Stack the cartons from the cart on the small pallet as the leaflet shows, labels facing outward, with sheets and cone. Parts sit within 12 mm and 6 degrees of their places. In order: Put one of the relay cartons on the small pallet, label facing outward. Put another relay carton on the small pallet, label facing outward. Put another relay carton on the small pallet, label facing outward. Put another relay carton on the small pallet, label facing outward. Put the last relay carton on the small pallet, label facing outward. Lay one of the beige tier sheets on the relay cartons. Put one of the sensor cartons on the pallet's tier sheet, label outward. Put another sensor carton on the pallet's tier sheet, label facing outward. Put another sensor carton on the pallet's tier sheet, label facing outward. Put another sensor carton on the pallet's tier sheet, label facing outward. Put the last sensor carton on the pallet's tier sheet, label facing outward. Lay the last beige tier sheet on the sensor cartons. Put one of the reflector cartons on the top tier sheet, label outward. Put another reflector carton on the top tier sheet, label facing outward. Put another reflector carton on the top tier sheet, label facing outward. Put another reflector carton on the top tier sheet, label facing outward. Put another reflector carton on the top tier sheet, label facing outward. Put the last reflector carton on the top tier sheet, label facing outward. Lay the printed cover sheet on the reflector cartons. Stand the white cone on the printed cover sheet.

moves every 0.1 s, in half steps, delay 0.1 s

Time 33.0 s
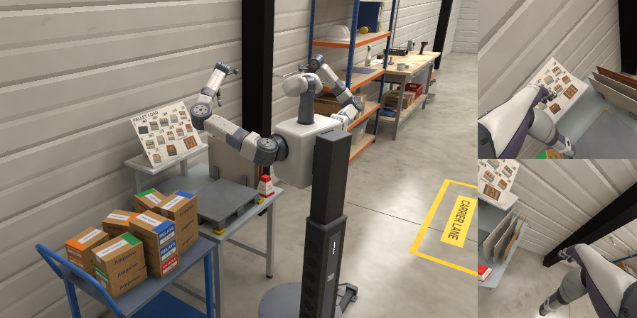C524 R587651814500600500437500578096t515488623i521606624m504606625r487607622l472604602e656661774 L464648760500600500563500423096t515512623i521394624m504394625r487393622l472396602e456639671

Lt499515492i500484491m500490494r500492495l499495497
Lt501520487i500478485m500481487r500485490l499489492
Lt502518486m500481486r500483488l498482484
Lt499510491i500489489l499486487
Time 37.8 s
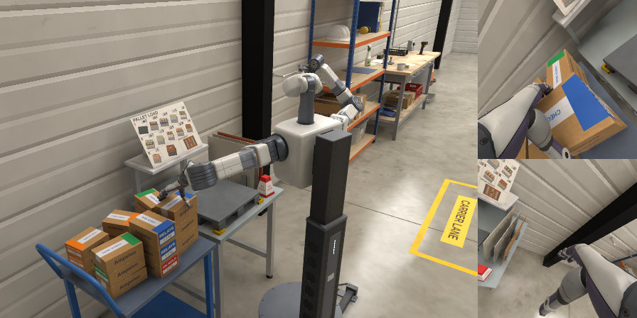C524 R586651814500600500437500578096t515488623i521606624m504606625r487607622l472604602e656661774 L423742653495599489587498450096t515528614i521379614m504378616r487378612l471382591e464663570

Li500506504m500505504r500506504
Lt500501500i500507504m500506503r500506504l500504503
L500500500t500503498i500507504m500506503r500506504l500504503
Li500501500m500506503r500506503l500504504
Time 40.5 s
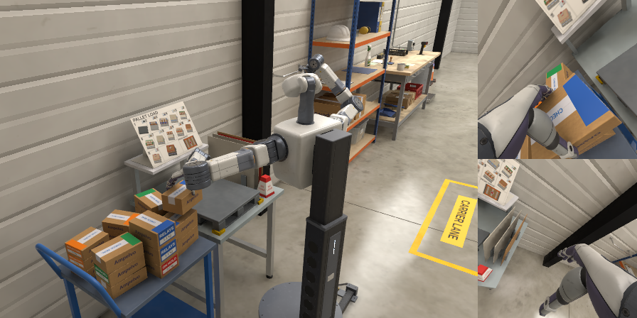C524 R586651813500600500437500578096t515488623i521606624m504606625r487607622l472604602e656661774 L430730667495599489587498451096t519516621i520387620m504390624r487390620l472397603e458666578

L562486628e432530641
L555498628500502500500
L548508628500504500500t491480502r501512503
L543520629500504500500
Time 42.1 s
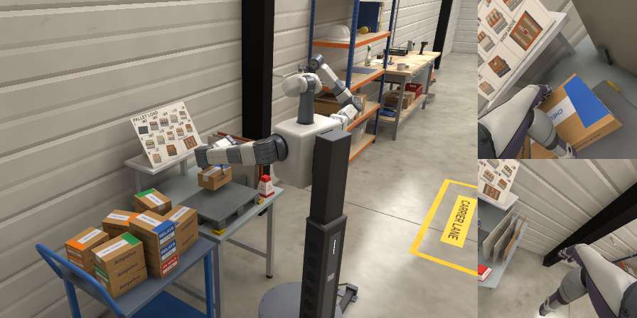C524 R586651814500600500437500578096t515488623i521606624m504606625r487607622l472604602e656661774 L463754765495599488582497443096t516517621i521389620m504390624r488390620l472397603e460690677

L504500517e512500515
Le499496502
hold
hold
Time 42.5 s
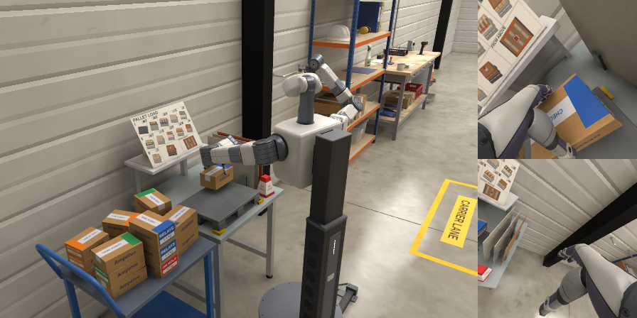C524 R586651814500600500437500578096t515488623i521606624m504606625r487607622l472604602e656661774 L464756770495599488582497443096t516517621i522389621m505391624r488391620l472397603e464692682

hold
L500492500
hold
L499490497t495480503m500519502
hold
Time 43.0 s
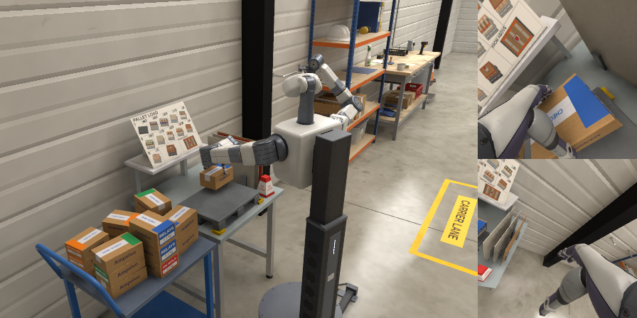C524 R586651814500600500437500578096t515488623i521606624m504606625r487607622l472604602e656661774 L464756770495599488582498443096t516517621i522389621m505391624r488391620l472397603e464692682

L501490498
hold
hold
L502506497502502501500
L503518495502504501500
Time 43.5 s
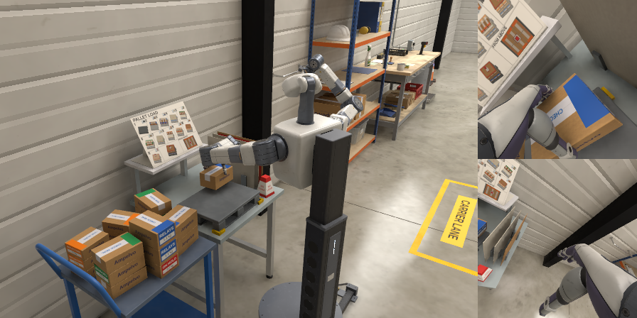C524 R586651814500600500437500578096t515488623i521606624m504606625r487607622l472604602e656661774 L464756770495599489582498443096t517517621i521389620m505391625r488391620l472397603e464692682

L503526495500504500500
L501520498
L503518499
L504520498t497483503i500514504m500514502r501508502
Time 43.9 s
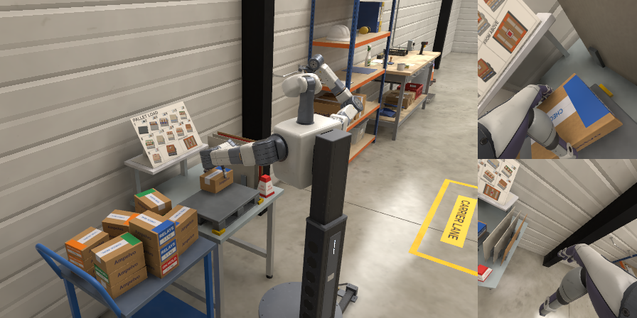C524 R586651814500600500437500578096t515488623i521606624m504606625r487607622l472604602e656661774 L464762769494599489581498441096t517517621i521389620m505391625r488391620l472397603e464694681

L503510499t498495501i500505502m500505501r500503501
Lt500501499i500499499m500499499r500499499l500499499
Lt499504498i500498498m500497498r500497498l500497498
Lt499505497i500496497m500495497r500496497l500494496
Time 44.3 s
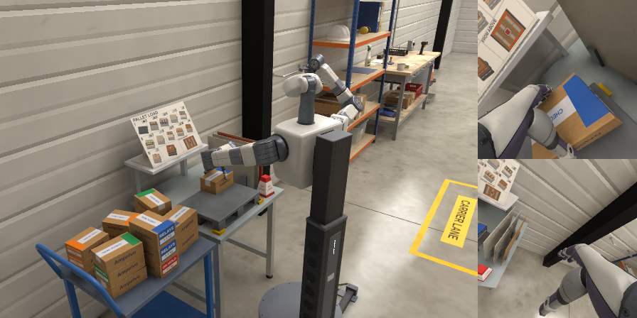C524 R587651813500600500437500578096t515488623i521606624m504606625r487607622l472604602e656661774 L465764769493599490581499441096t518519620i521387619m504389624r488390620l472396602e465696681

Lt503509494i500490493m500490492r500491494l500490493
Lt499507495i500492495m500493494l500491493
L501500498500502500500t497503497i500498499
Lt496499500i500502503l500497497
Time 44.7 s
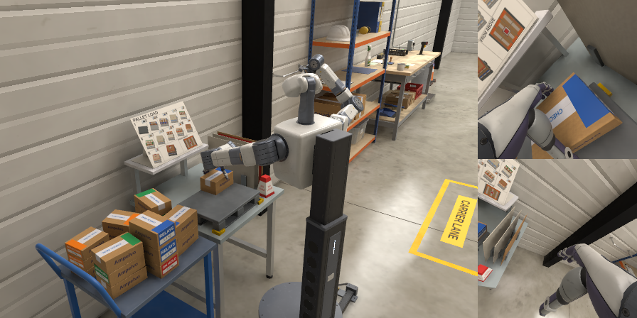C524 R587651814500600500437500578096t515488623i521606624m504606625r487607622l472604602e656661774 L465764769494599489581498441096t518527615i521379613m504380617r488381614l472386595e465696681

Li500503503m500500501
hold
hold
hold
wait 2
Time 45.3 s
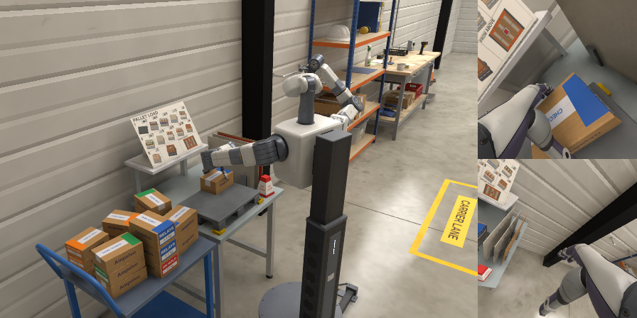C524 R587651814500600500437500578096t515488623i521606624m504606625r487607622l472604602e656661774 L465764769494599489580499440096t515526615i521381617m504380618r488380613l472384593e465696681

L499502502
hold
L500502500
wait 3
L500476500t500502499i500497498m500498498r500497498l500498499e493482500
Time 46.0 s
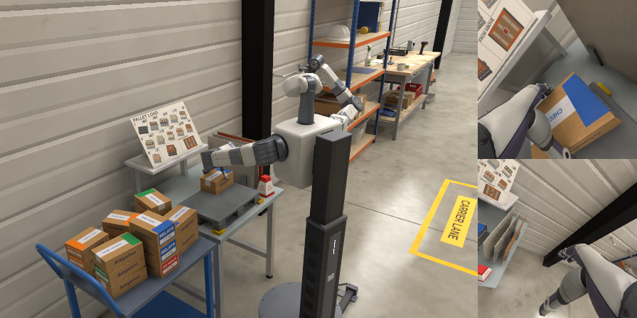C524 R587651814500600500437500578096t515488623i521606624m504606625r487607622l472604602e656661774 L464764769494599489580499440096t515526615i521381617m504380618r488380613l472384593e465696681

L499454497e485472498
L492442486500498500500t500502499l500498498e475468487
L487450468l500499499
L473454441500498500500
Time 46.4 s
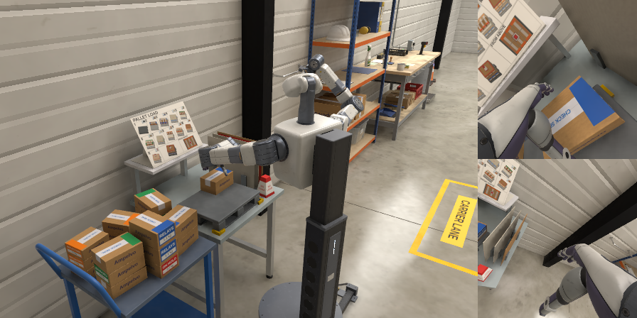C524 R587651814500600500437500578096t515488623i521606624m504606625r487607622l472604602e656661774 L464756767494599489581499441096t515528614i521379615m504378616r488377612l472382591e463692680

L462462413500496500500
L456468388500494500500e438480399
L456472377498494499500e441476389
L456478372498494499500e450480383
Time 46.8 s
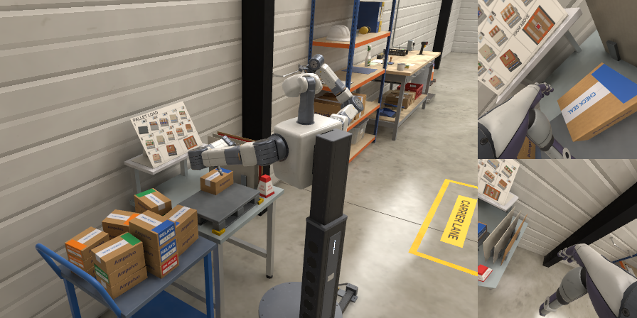C524 R586651814500600500437500578096t515488623i521606624m504606625r487607622l472604602e656661774 L457749750494599490582499443096t515528614i521379615m504378616r488377611l471381591e452688666

L456482370498494499500e459480376
L457484368498494499500e468478372
L457486368498494499500e477474369
L457486368498494499500
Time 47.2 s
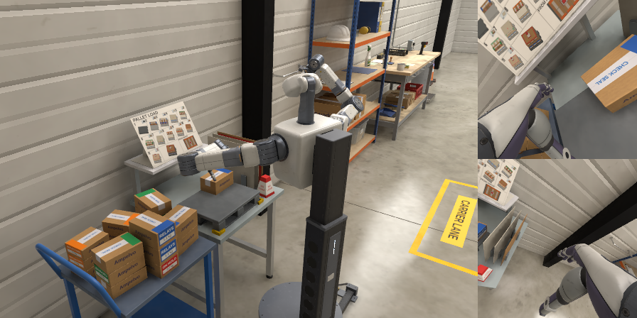C524 R586651814500600500437500578096t515488623i521606624m504606625r487607622l472604602e656661774 L448745724494599489584499446096t515528614i521379615m504378616r488377611l471381591e443684642

L457486371498494499500
L457486371500492500500
L460486370
L460486370500494500500
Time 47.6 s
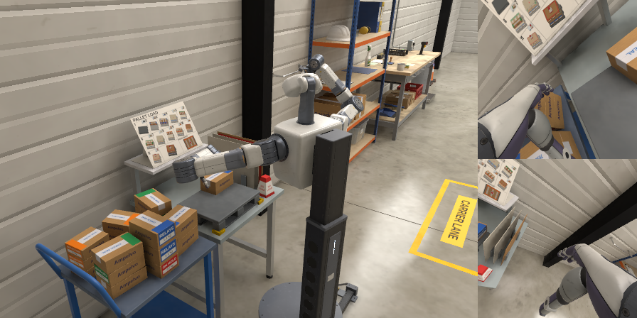C524 R586651814500600500437500578096t515488623i521606624m504606625r487607622l472604602e656661774 L440742699495599489587499450096t515528614i521379615m504378616r488377611l471381591e443679615

L460488370498494499500
L457494371498494499500
L454500373
L451512381500498500500
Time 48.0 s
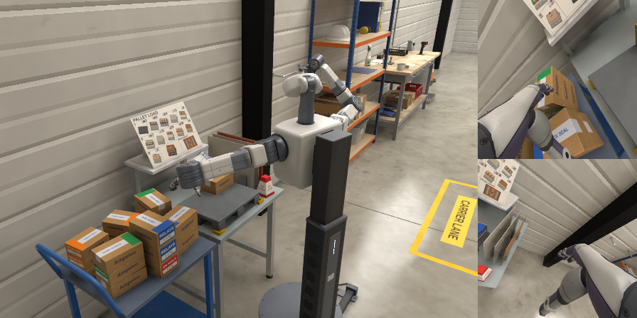C524 R587651813500600500437500578096t515488623i521606624m504606625r487607622l472604602e656661774 L431740673495599489588499453096t515528614i521379615m504378616r488377611l471381591e451671589

L453524396
L461536422
L474540454
L486528480
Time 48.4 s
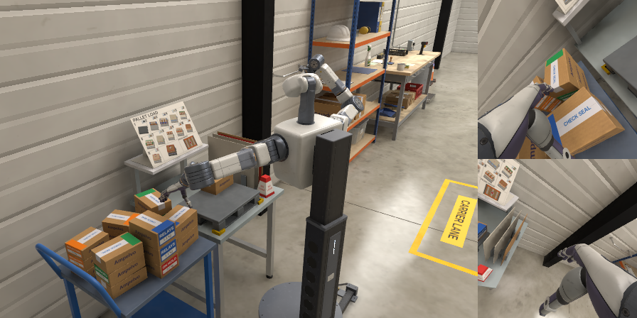C524 R587651813500600500437500578096t515488623i521606624m504606625r487607622l472604602e656661774 L423745654495599489589499454096t515528614i521379615m504378616r488377611l471381591e462664573

L495512492
hold
hold
hold
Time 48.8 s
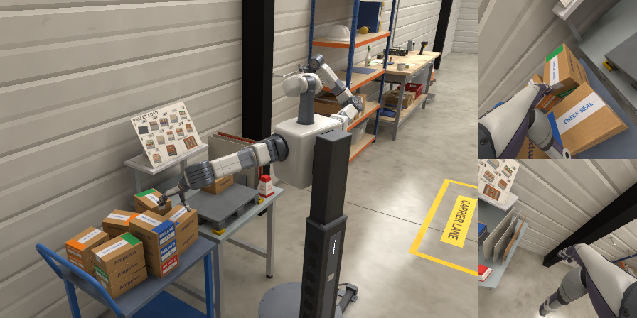C524 R587651814500600500437500578096t515488623i521606624m504606625r487607622l472604602e656661774 L422748653495599489589499454096t515528614i521379615m504378616r488377611l471381591e462664573

L499522502
L501544503
L501556503498500499500
L499552502
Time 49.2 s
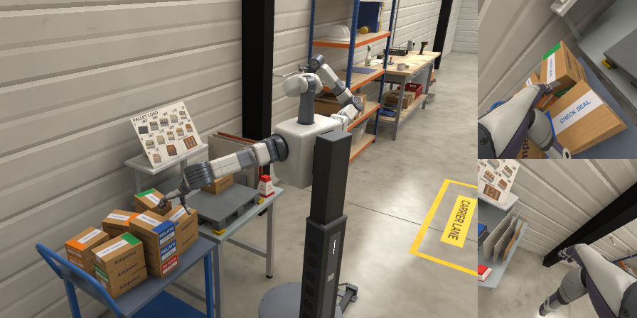C524 R587651814500600500437500578096t515488623i521606624m504606625r487607622l472604602e656661774 L422753653496599489589499454096t515528614i521379615m504378616r488377611l471381591e461665574

L500548500
L501542498
L502526501
hold
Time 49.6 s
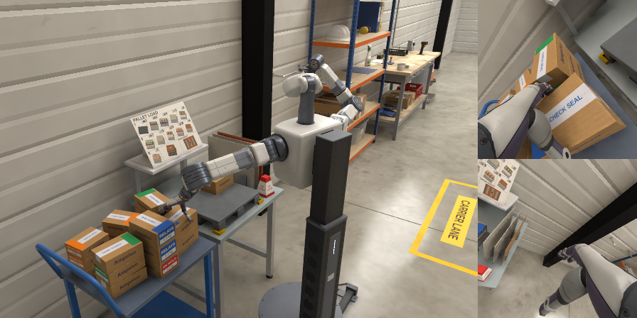C524 R587651814500600500437500578096t515488623i521606624m504606625r487607622l472604602e656661774 L422762653496599488589498454096t515528614i521379615m504378616r488377611l471381591e458668578

hold
Lt500496502i500507504m500506504r500505504l500504504
Lt500495503
Li500506504r500505504l500504504
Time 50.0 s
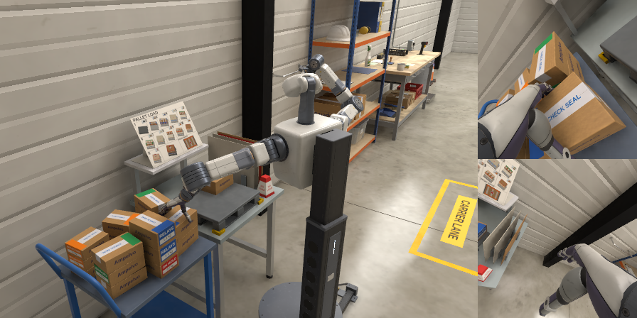C524 R587651814500600500437500578096t515488623i521606624m504606625r487607622l472604602e656661774 L422763653496599488589498454096t515527615i521382616m504381618r488379613l471383593e458668578

Li500504503m500505504r500506504l500505504
Lt500503497i500499499m500505503r500506504l500505504
Lt500503497i500499499m500505503r500506504l500505504
Lm500506503r500506503l500505503
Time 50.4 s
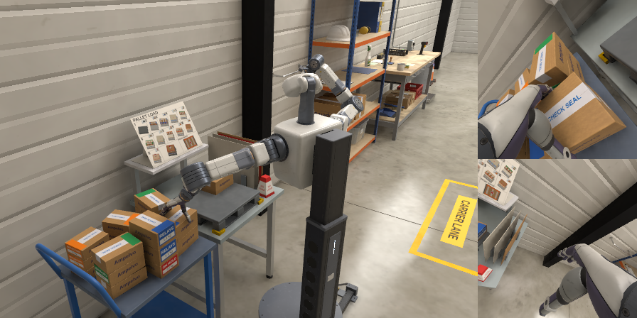C524 R587651814500600500437500578096t515488623i521606624m504606625r487607622l472604602e656661774 L422763653496599488589498454096t515525615i521385618m504387622r488387618l471389598e458668578

Lm500505503r500507503l501504503
Lm500502501r500507502l501506504
Lt500490505i500505502m500503500r500503501l500501501
Lt500477508i500512504m500507500r500503501
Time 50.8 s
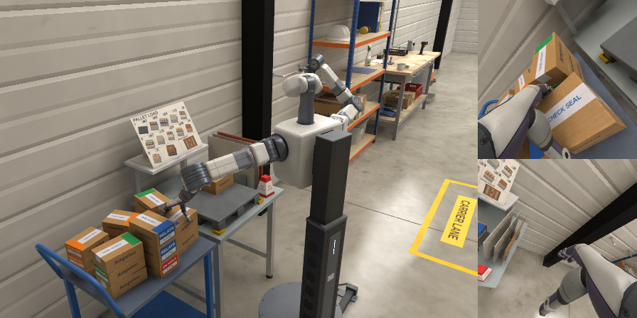C524 R586651814500600500437500578096t515488623i521606624m504606625r487607622l472604602e656661774 L422763653495599488589498454096t516524615i521384618m504391624r488392621l472395602e458668578

Lt501467509i499517506m500511501r500505501
Lm500512501r500508502
Li499515505m500515502r500510503l500501500
hold
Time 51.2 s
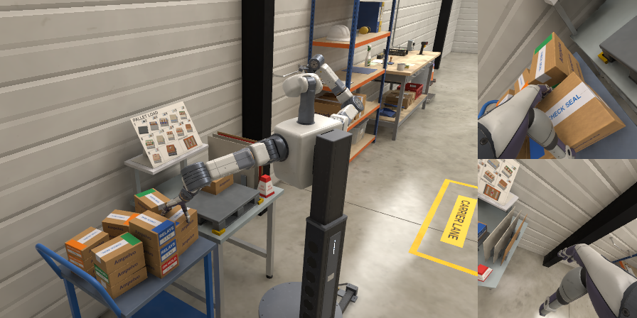C524 R587651813500600500437500578096t515488623i521606624m504606625r487607622l472604602e656661774 L422762653496599488588498453096t515516620i521388619m504390624r488390620l472394601e458668578

hold
L497498501t502474505r500511503
L497490501
L499474502
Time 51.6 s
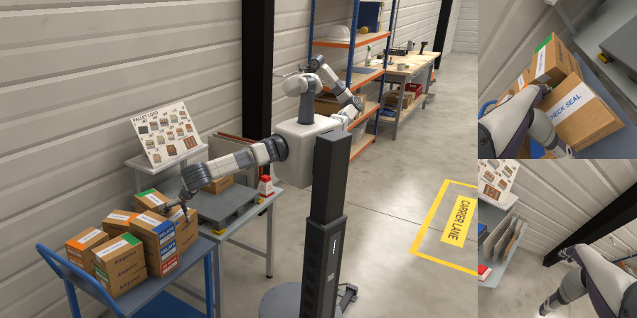C524 R587651813500600500437500578096t515488623i521606624m504606625r487607622l472604602e656661774 L422762653496599488588497453096t515517620i521388619m504390624r488390621l472395601e458668578

L500454507
L509432520t495475504i500516505m500516502
L520418536t492476504r501511503
L532406555
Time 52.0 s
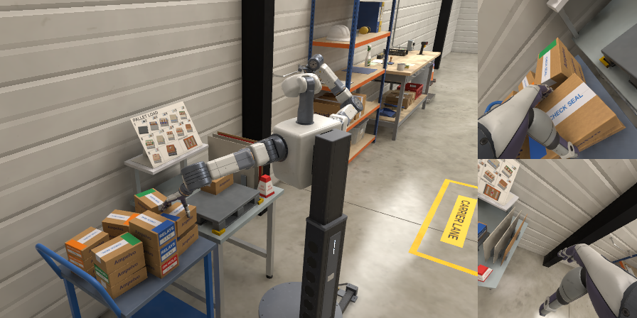C524 R586651813500600500437500578096t515488623i521606624m504606625r487607622l472604602e656661774 L423754655496599488589498454096t521516621i520388620m503390624r487391621l472395601e459666576

L538390568t490477503i501516505m501517502r502511503
L542384580500502500500
L545390584500504500500
L541406586500506500500t491478503m501517502e457512563
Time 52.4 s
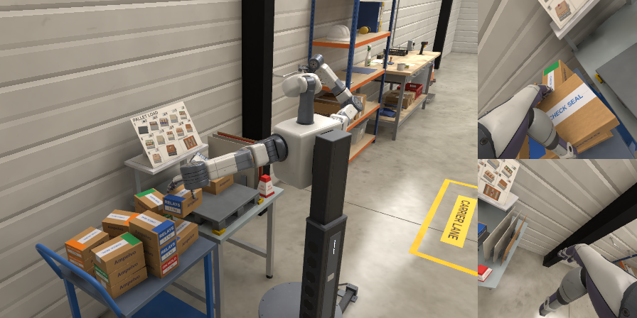C524 R586651814500600500437500578096t515488623i521606624m504606625r487607622l472604602e656661774 L430735668496599488588498453096t518516621i521388620m504390624r487390621l472395601e457667579

L535420592e452510578
L522446598500506500500e451506595
L515470605500506500500
L505500614500508500500t492479503m501518502r501513503
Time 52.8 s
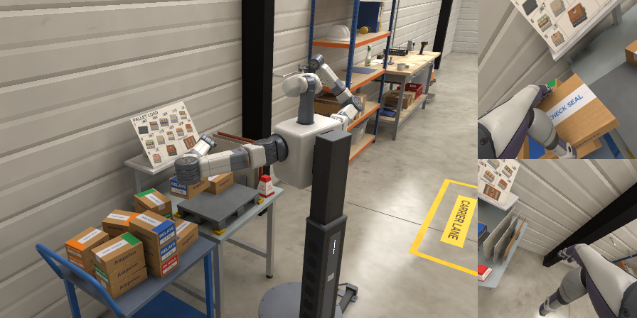C524 R586651814500600500437500578096t515488623i521606624m504606625r487607622l472604602e656661774 L436722686496599488587498450096t516516621i521388620m504389624r488390621l472395601e448669594

L503520621502508501500
L503540624502508501500
L505550623502508501500e488532619
L504552615e496530613
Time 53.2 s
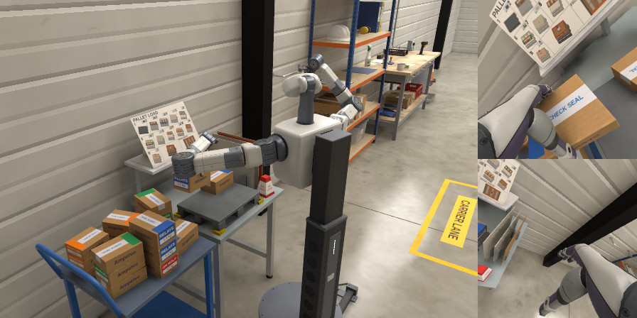C524 R586651814500600500437500578096t515488623i521606624m504606625r487607622l472604602e656661774 L437728710495599488584498446096t515517621i521389620m504390624r488390621l472395601e442674617

L502548600501506503500t493479503m501518502r501514503e503526598
L503534579e507522577
L503524556502504501500e507514554
L501508529e504504528
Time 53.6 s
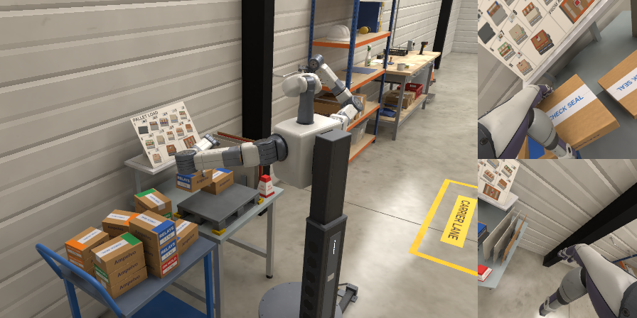C524 R586651814500600500437500578096t515488623i521606624m504606625r487607622l472604602e656661774 L437738729495599488582498443096t515517621i521389620m504390624r488390621l472395601e442680637

L501498510t494479503r501515503
hold
hold
hold
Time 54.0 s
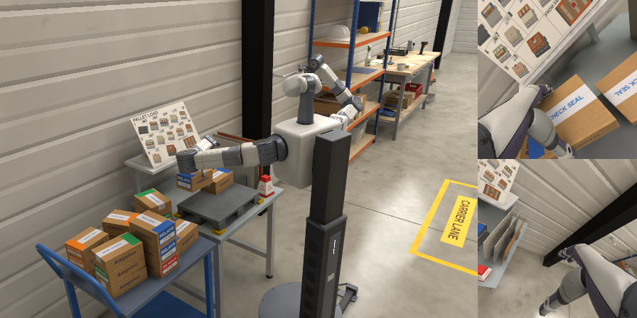C524 R586651814500600500437500578096t515488623i521606624m504606625r487607622l472604602e656661774 L437740731495599489582498442096t515517621i521389620m504390624r488390621l472395601e443681640

Lt495479503i499515504m501519502
hold
L503490499
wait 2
L503490499
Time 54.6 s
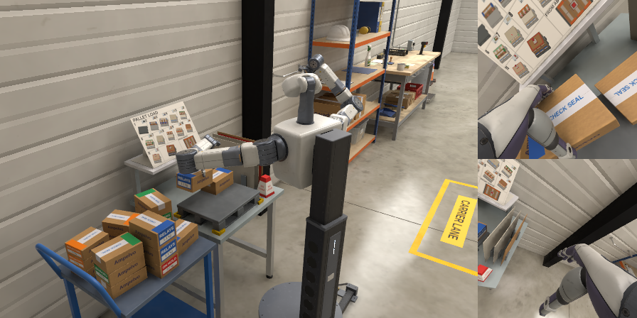C524 R586651814500600500437500578096t515488623i521606624m504606625r487607622l472604602e656661774 L437739731495599489582498442096t516517621i521389620m504390624r488391621l472395601e443681640

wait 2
L503512499
L503532499503500499500
L506552499504502498500
L504554500504502498500
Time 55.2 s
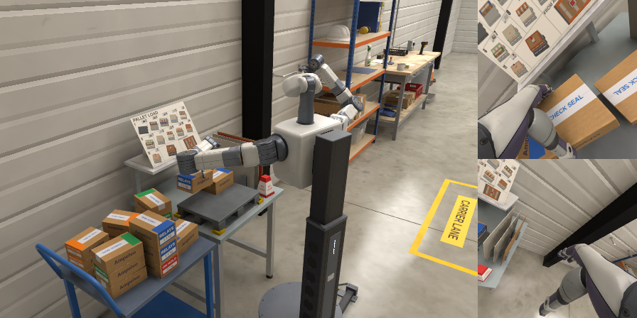C524 R586651814500600500437500578096t515488623i521606624m504606625r487607622l472604602e656661774 L437743731495599489582498442096t517517621i521389620m504390624r488391621l472395601e443682640

L504558500504502498500
L504556500e506524501
L504548500503502499500e507522504
L504538500503502499500e505516503
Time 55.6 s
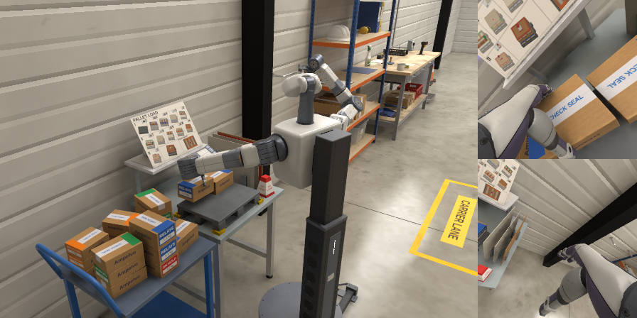C524 R586651814500600500437500578096t515488623i521606624m504606625r487607622l472604602e656661774 L438756731496600492581498441096t517517621i521389620m504390624r488391621l472395601e444688640

L504530500i499514504r502515504e505514503
L503528499t497483503i499510503m501514502r501509502l500501501e504510505
L503514499t498495501i500503501m500505501r500504501l500500501
Lt500501499i500499499m500499499r500499499l500499499
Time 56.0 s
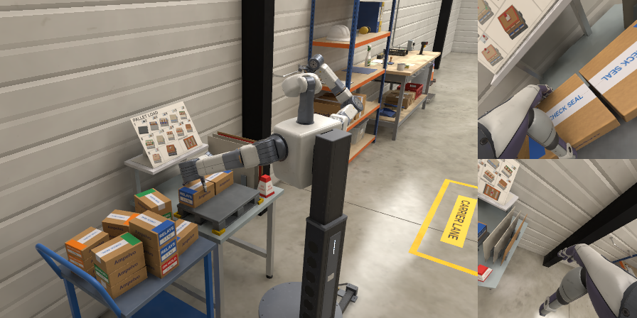C524 R586651814500600500437500578096t515488623i521606624m504606625r487607622l472604602e656661774 L438764732497600493580498441096t517516621i521388620m504390624r488390621l472395602e445691641

Lt499504498i501498498m500497498r500497498l500496497
L502502501t499506497i500496497m500496497r500496497l500495496
Lt498509494i501491494m500493494r500494495l500490493
Lt498507496i500491495m500493495r500492494
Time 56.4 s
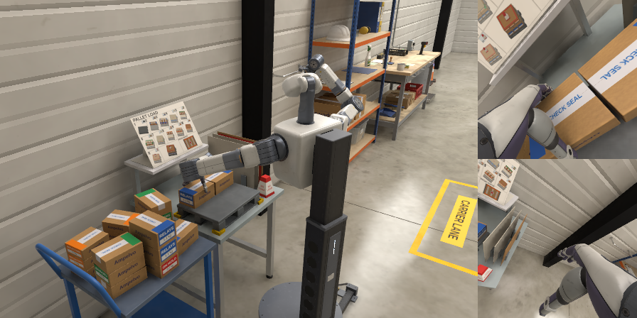C524 R586651814500600500437500578096t515488623i521606624m504606625r487607622l472604602e656661774 L438764732497600493580499441096t517520619i521385617m504386622r487387619l472392599e445691641

Lt497503497i500497499m500496496r500495496l500494496
Lt500500499i500503503
Lt501499500
hold
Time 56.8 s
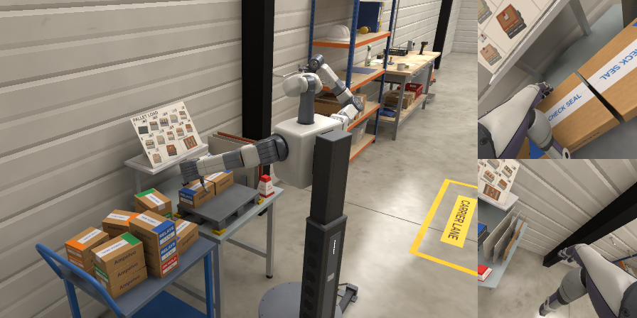C524 R587651814500600500437500578096t515488623i521606624m504606625r487607622l472604602e656661774 L438764732497600493580499441096t514526615i521379614m504380617r487380613l472385594e446692641

hold
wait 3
L497500501
hold
hold
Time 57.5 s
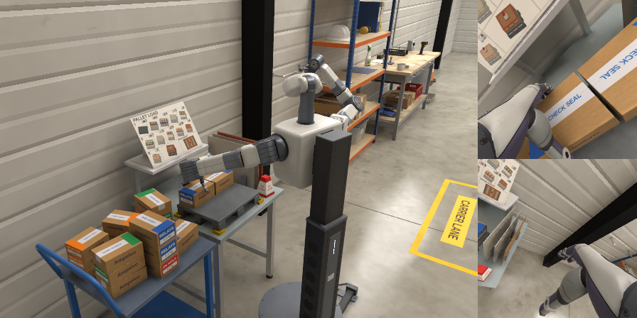C524 R586651814500600500437500578096t515488623i521606624m504606625r487607622l472604602e656661774 L438764732497600493580498441096t516526615i521382616m504381617r487380613l472385595e445692641

hold
L500476500t500502499i500497498m500498499r500497498l500496496
L499454497
L492442486500506500500r500498499
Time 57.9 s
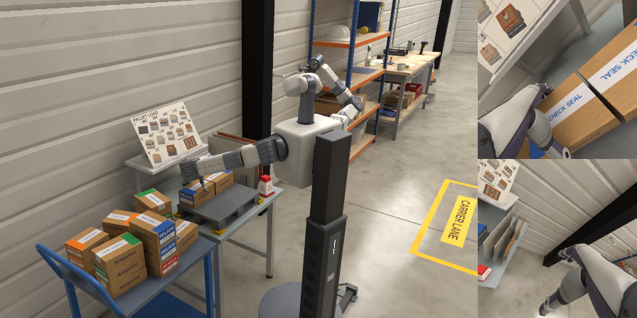C524 R586651814500600500437500578096t515488623i521606624m504606625r487607622l472604602e656661774 L438763732497600493580498440096t516526615i521381616m504380617r487380613l472385594e445691641

L486450470500514500500m500499499l499498498
L469452443500528500500
L457454417498538499500
L444454395498548499500e497442367
